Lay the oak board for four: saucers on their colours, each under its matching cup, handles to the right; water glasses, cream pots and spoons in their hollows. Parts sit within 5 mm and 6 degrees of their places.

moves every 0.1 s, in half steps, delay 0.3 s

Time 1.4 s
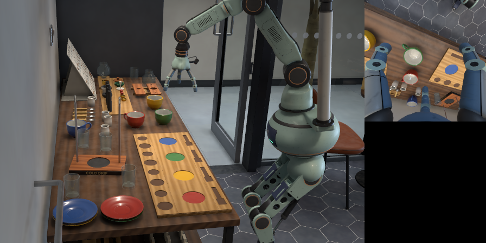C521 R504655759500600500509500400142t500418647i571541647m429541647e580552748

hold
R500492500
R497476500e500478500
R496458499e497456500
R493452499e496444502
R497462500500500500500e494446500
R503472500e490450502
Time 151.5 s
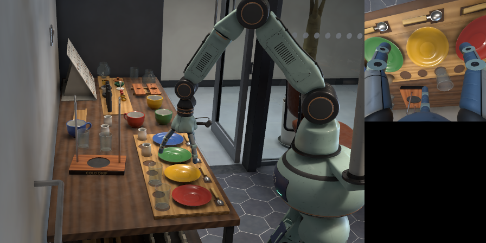C521 R510677626500600502454501411142t500417647i571541646m429541647e559544613

B503480500
B503478500
B503476499
B504474499
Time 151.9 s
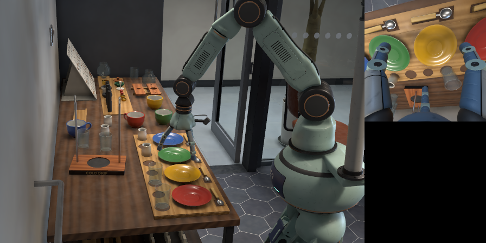C521 R508677633500600502454501411142t500417647i571541646m429541647e557544621

B504472500
B504471500
B504469500
B504467500
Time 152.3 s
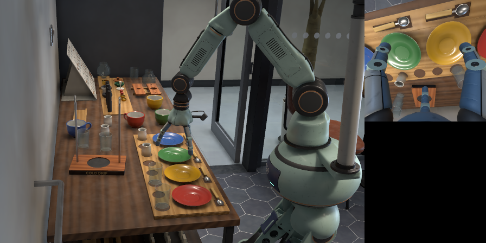C521 R505677644500600502454501411142t500417647i571541646m429541647e554544632

B505466500
B505465499
B505464499
B505463500
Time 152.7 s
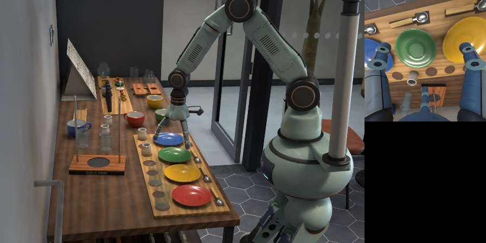C521 R502677657500600502454501411142t500417647i571541646m429541647e551544646

B505462500
B505461500
B505461500
B506461500
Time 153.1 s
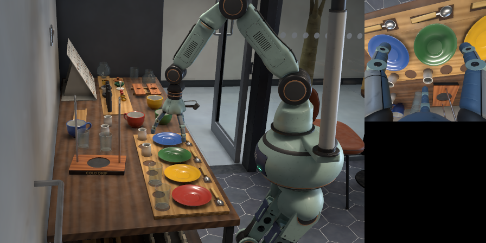C521 R498677673500600502454501411142t500417647i571541646m429541647e547544662

B506461499
B505461499
B505460500
B505460500
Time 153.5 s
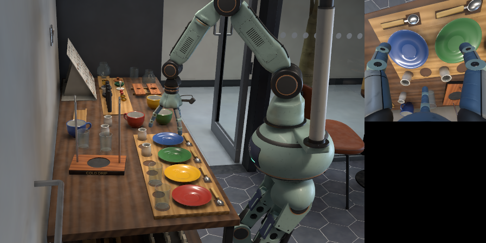C521 R494677691500600501454501411142t500417647i571541646m429541647e543544679

B505462500
B505462500
B505462500
B505463499
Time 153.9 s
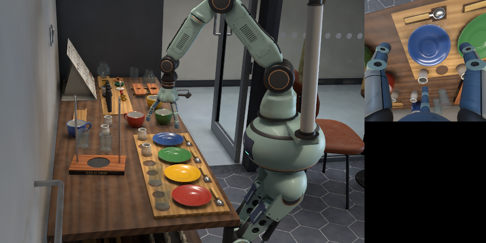C521 R490677708500600501454501411142t500417647i571541646m429541647e539544696

B505465499
B505466500
B505467500
B505468500
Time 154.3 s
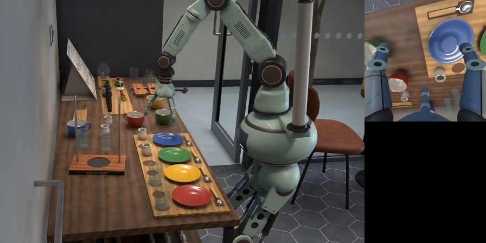C521 R487677724500600501454501411142t500417647i571541646m429541647e536544713

B504470500
B503472500
B503474499
B504475499
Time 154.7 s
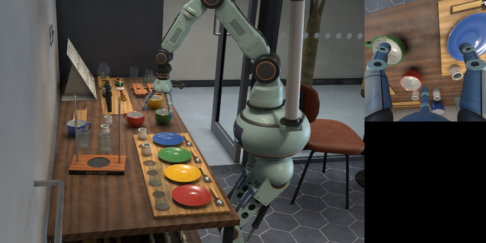C521 R483677739500600501454501411142t500417647i571541646m429541647e532544726

B504477500
B503479500
B502481500
B502484500
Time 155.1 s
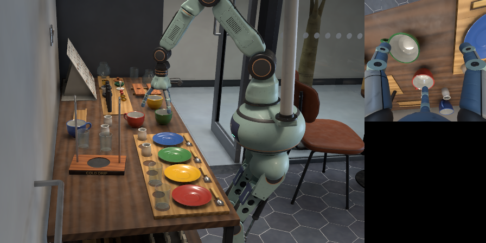C521 R481677750500600501454501411142t500417647i571541646m429541647e530544737

B502486500
B502488500
B501491500
B501494500
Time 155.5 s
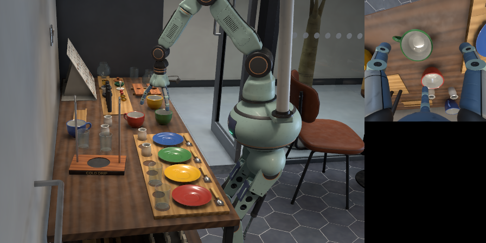C521 R479677758500600501454501411142t500417647i571541646m429541647e528544745

B500496500
hold
hold
hold
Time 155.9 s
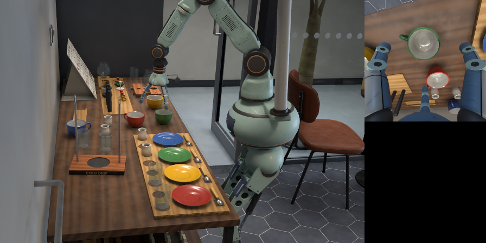C521 R478677761500600501454501411142t500417647i571541646m429541647e527544748

hold
hold
R497486519500508500500t500504500i496498500m503499500
R495474540500516500500t500513500i489494500m511494500
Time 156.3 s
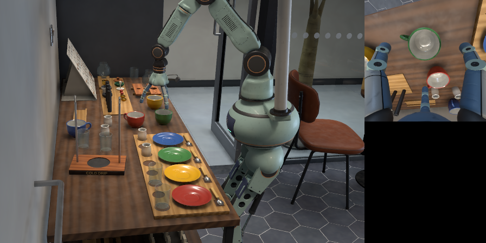C521 R478677761500600502454501411142t500417647i571541646m429541647e527544748

R490484568500524500500
R488502589500532500500t500509499i490495500m508495499
R486516598500534500500t500506499i490494500m508495499
R487522599500536500500t500505500i496498500m508495500
